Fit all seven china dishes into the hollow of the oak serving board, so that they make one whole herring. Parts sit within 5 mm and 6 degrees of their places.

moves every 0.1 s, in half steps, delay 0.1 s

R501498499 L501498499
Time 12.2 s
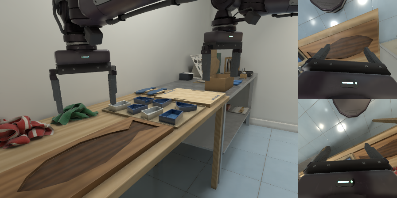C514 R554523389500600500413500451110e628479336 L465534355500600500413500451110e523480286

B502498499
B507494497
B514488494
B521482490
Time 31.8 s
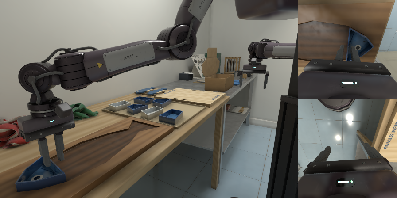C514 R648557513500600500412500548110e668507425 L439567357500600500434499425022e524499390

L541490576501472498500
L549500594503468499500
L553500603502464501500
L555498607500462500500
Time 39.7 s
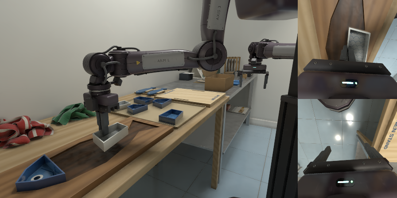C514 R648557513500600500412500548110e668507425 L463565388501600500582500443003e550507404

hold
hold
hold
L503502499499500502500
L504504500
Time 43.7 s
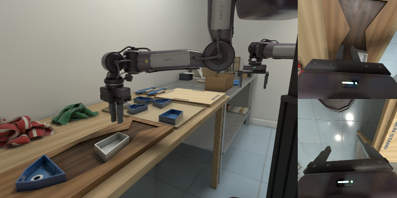C514 R649557513500600500412500548110e668507425 L472565418500600499581499441022e557507402

L533500617502502501500
L532500619
L535498618
L535498618501502498500
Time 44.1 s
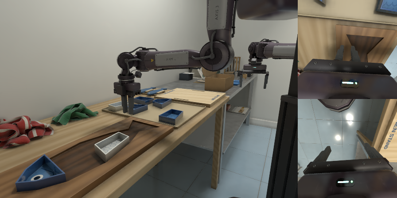C514 R649557513500600500412500548110e668507425 L479565444500600499581500441022e553507404

L535498618
L533498617
L533498617502502501500
L535498618
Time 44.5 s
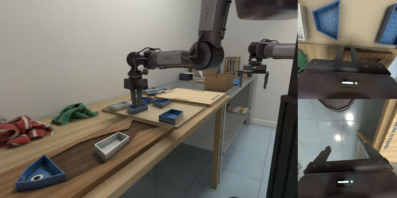C514 R649557513500600500412500548110e668507425 L486566467500600499580499440022e548507411

L535498618
L533498617500502500500
L533498617
L534500615503502499500
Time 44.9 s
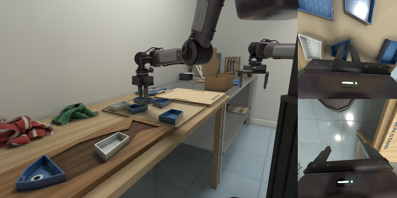C514 R649557513500600500412500548110e668507425 L494566497500600499579499439022e544501433

L532502603
L526504585502502501500
L520506561
L512504535
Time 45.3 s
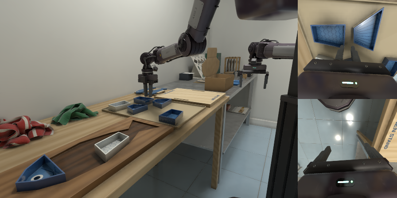C514 R649557513500600500412500548110e668507425 L499567517500600499579499438022e545494446

L505500515
hold
hold
hold
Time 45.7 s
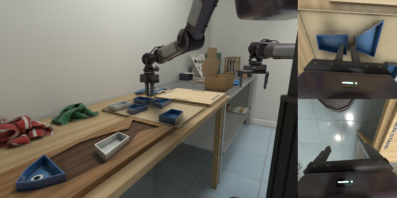C514 R649557513500600500412500548110e668507425 L501568522500600500578500438022e545491451

hold
hold
L499498497
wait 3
L498508496
L498520496
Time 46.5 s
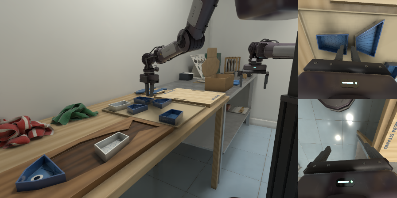C514 R649557513500600500412500548110e668507425 L500568522500600500578500438022e545491451

L499530497
L501534498
L501528498
L501518498
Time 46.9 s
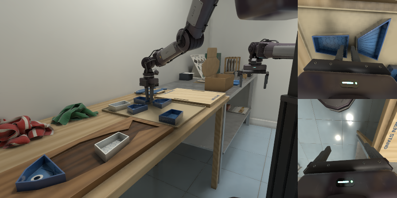C514 R649557513500600500412500548110e668507425 L500575522500600499578500438022e544490453

L501508498501498498500
L501500498
L501496498502500501500
L502496497502500501478
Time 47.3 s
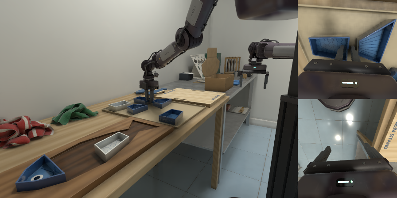C514 R649557513500600500412500548110e668507425 L500577522501600500579499439022e544489453

L502498497500500500500
L499498497
hold
hold
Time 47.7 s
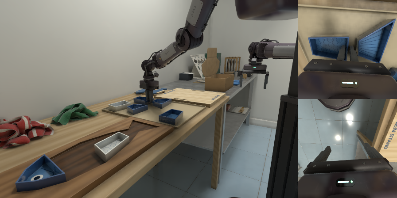C514 R649557513500600500412500548110e668507425 L500577522500600500579500439007e544489453

hold
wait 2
L501480498
L500462496
L498446492499502502500
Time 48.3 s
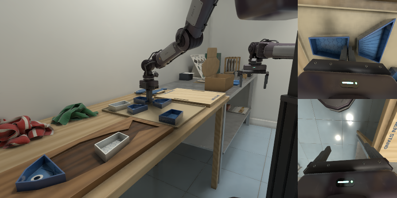C514 R649557513500600500412500548110e668507425 L500576522501600500579499439003e544490453

L495442481499506502500
L487456460502514501500
L479478437500520500500
L469492412500528500500
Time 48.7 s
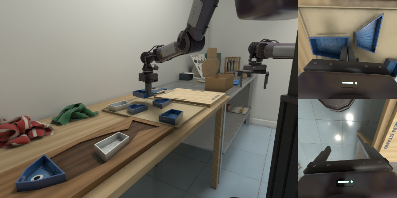C514 R649557513500600500412500548110e668507425 L498565516500600500574500433003e544496443

L460496395500536500500
L457498384500540500500
L457498384500540500500
L457498384499538502500
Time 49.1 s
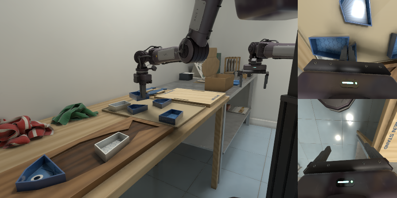C514 R649557513500600500412500548110e668507425 L489564493500600500553500415003e544504423

L458498387499538502500
L458498387500540500500
L459500385500540500500
L459498385500540500500
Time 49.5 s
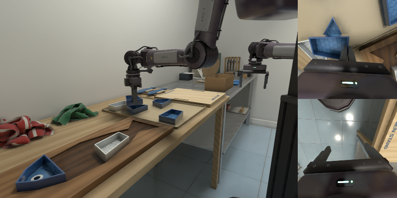C514 R649557513500600500412500548110e668507425 L481564471500600500529500404003e547506413

L459498385500540500500
L457498384499538502500
L459498385499538502500
L459498385500540500500
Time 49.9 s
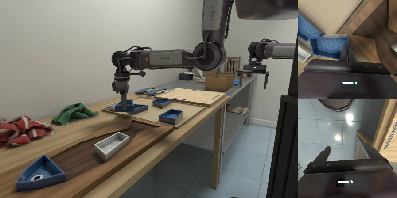C514 R649557513500600500412500548110e668507425 L470564442500600500495500400003e552507406

L457498384500540500500
L457498384499540502500
L459496385499540502500
L458496387500540500500
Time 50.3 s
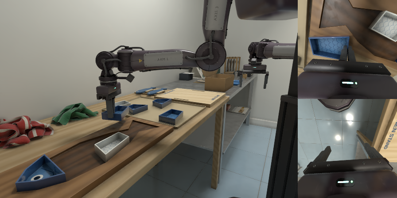C514 R649557513500600500412500548110e668507425 L461564420500600500469500405003e551507406

L459498388500538500500
L462500399502534501500
L469500414502528501500
L480498439499520502500
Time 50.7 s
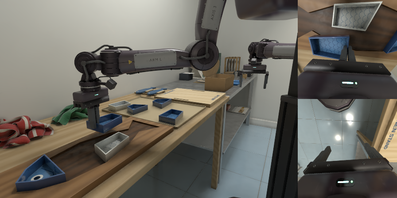C514 R648557513500600500412500548110e668507425 L451565394500600501441501420003e540506404

L491498464499512502500
L497498485500506500500
hold
hold
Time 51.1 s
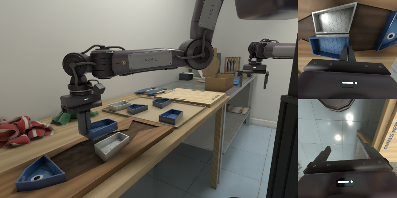C514 R649557513500600500412500548110e668507425 L449565387500600500434500425003e538505402

hold
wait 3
L504496500
hold
hold
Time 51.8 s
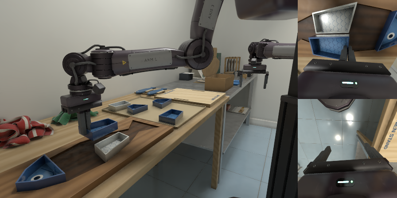C514 R649557513500600500412500548110e668507425 L449565387500600500434500425003e538505402

hold
L501498498
L502502501
L502504501
L503506499
L503508499
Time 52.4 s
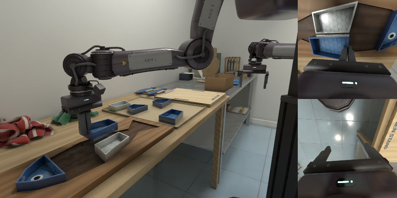C514 R648557513500600500412500548110e668507425 L449566388500600500434500425003e538505402

L503508499
L503508499
L501508498
L501508498
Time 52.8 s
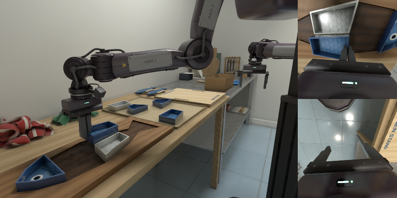C514 R649557513500600500412500548110e668507425 L449569388500600500434500425003e538505402

L503508499
L503508499
L503508499
L501508498500500500500
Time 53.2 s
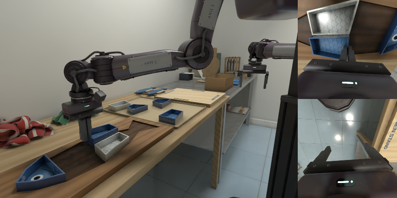C514 R648557513500600500412500548110e668507425 L449571388500600500434500425003e538505402

L501508498
L503506499
L503508499
L503508499
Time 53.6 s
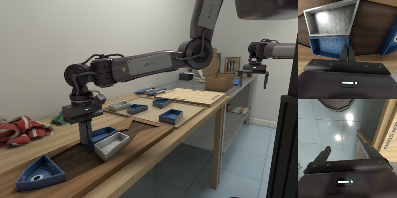C514 R648557513500600500412500548110e668507425 L449573388500600500434500425003e538505401

L501506498
hold
hold
hold
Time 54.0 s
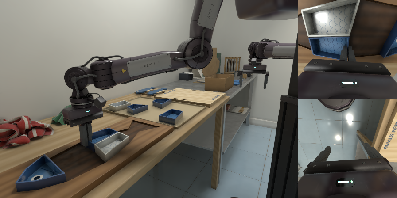C514 R649557513500600500412500548110e668507425 L449575388500600500434500425003e537505401

L503500499500500500519
hold
hold
hold
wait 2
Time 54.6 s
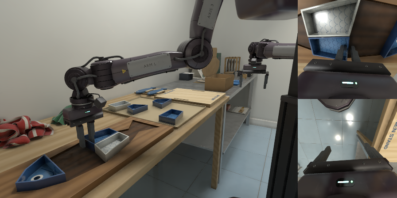C514 R649557513500600500412500548110e668507425 L449575388500600500434500425022e537505401

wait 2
L503480499
L502460504
L506452517499502502500
L512456535500504500500
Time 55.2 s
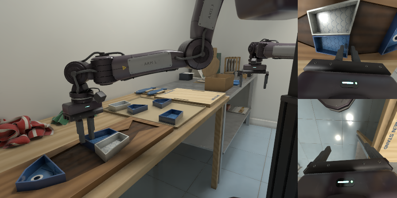C514 R648557513500600500412500548110e668507425 L449568389500600499434499425022e539505402

L519472562500508500500
L524488589500510500500
L530500606500510500500
L532500614502512501500
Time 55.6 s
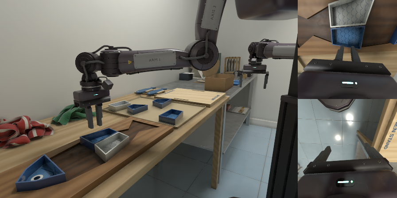C514 R649557513500600500412500548110e668507425 L453565404500600499430499429022e543506404

L532498619502512501500
L534498620501512498500
L535498618501514498500
L534500620502514501500
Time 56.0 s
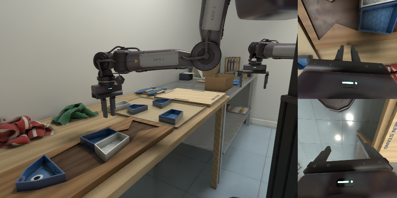C514 R649557513500600500412500548110e668507425 L460565431500600499423500436022e547507407

L532500619502512501500
L532498619500512500500
L532498619500512500500
L533500617503512499500
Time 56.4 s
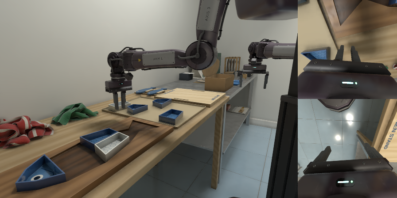C514 R649557513500600500412500548110e668507425 L467565457499600499417499444022e546507410

L530502606503512499500
L524504589500510500500
L517506561500506500500
L512504535502504501500
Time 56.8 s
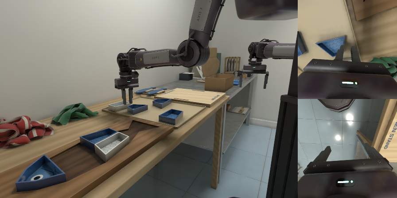C514 R649557513500600500412500548110e668507425 L473567480500600499413499450022e540504419

L507502516
hold
hold
hold
L501508498501500498500
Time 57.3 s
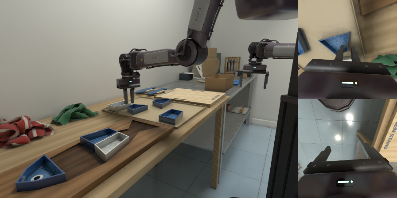C514 R649557513500600500412500548110e668507425 L474567483499600500413499451022e539504420

L501520498
L501532498
L499536497
L501530498
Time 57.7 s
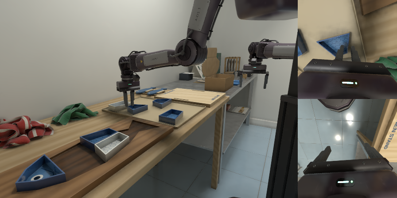C514 R649557513500600500412500548110e668507425 L474572483500600500413500451022e539504421

L501520498
hold
L503500499
L503498499500500500478
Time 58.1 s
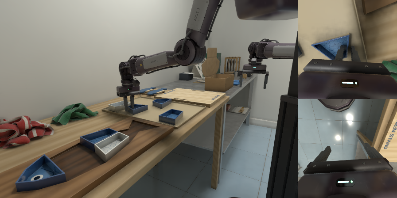C514 R649557513500600500412500548110e668507425 L474577483500600500413500451022e538504421

hold
hold
hold
hold
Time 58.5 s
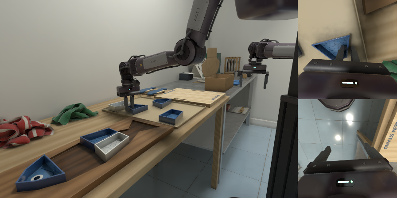C514 R649557513500600500412500548110e668507425 L474577483500600500413500451013e538504421

hold
hold
hold
L501480498
L501462498
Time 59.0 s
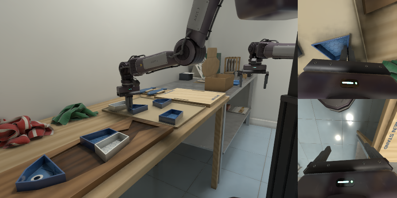C514 R649557513500600500412500548110e668507425 L474576483500600500413500451003e538504421

L501448494500502500500
L503444488500508500500
L501456470500520500500
L501476454500532500500
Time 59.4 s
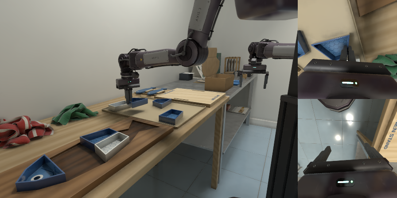C514 R649557513500600500412500548110e668507425 L474566481500600500410500456003e540504420

L502490434500544500500
L501496419502556501500
L502498410500560500500
L503500409500562500500
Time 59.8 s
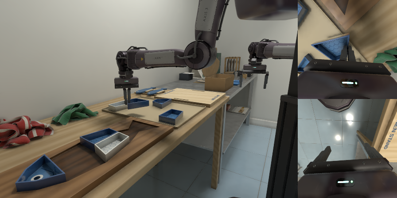C514 R649557513500600500412500548110e668507425 L473564466499600501400500491003e545506413

L500500409500564500500
L500498409500564500500
L500498409500564500500
L503498409498564499500
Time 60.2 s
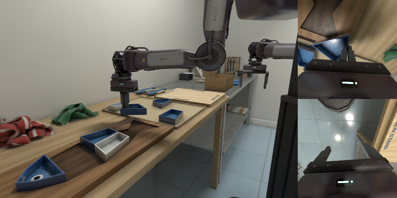C514 R649557513500600500412500548110e668507425 L473564446500600501408499538003e553507408

L503498409498564499500
L501500412500562500500
L500500421500554500500
L502502434500546500500
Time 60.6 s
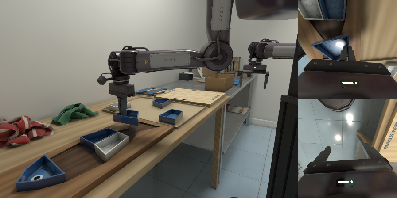C514 R649557513500600500412500548110e668507425 L473565424500600501439499579003e556507408

L501502454500532500500
L500500472500520500500
L501498487
hold
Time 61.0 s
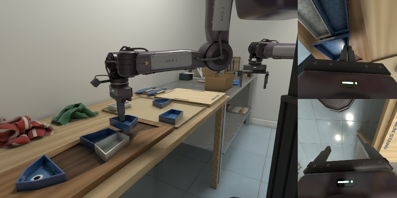C514 R649557513500600500412500548110e668507425 L473565417500600501454499589003e556507409

hold
hold
L503500499497500501500
L502502501
L502504501497500501500
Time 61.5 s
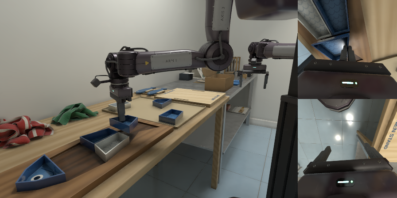C514 R649557513500600500412500548110e668507425 L473566418500600500454500589003e556507408

L501508498
L501510498
L501508498
L503508499
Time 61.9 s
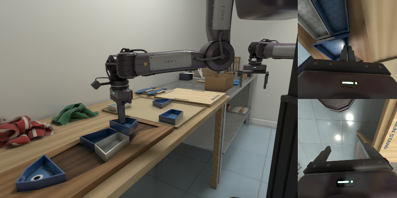C514 R649557513500600500412500548110e668507425 L473568418500600499454501589003e555507404

L503508499
L503508499
L501508498
L501508498
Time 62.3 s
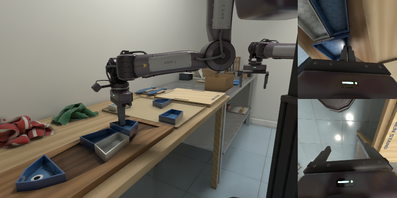C514 R649557513500600500412500548110e668507425 L473570418500600499454501589003e555507402

L501508498
L503508499
L504508498
L501508498
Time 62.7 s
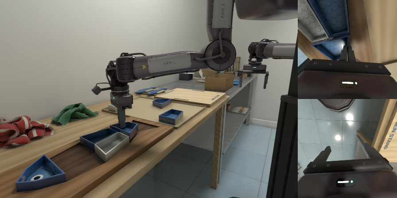C514 R649557513500600500412500548110e668507425 L473573418500600499454501589003e554507399

L501510498
hold
hold
L503498499
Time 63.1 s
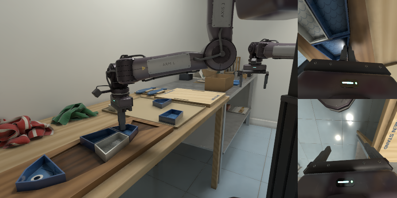C514 R649557513500600500412500548110e668507425 L473575417500600499454501589003e554507397

hold
L503498499500500500519
hold
hold
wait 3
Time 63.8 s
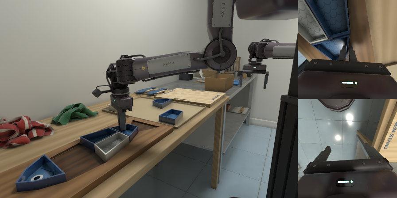C514 R649557513500600500412500548110e668507425 L473575418500600499454501589022e554507397

hold
hold
L500480500
L502462504
L510454518500504500500
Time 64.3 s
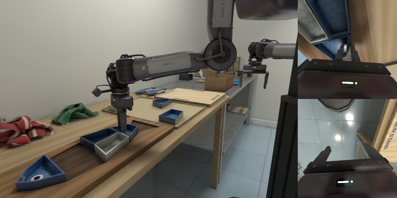C514 R649557513500600500412500548110e668507425 L473573418500600499454501589022e554507398

L519456535501506498500
L531472562501508498500
L539490588500510500500
L546498604500514500500
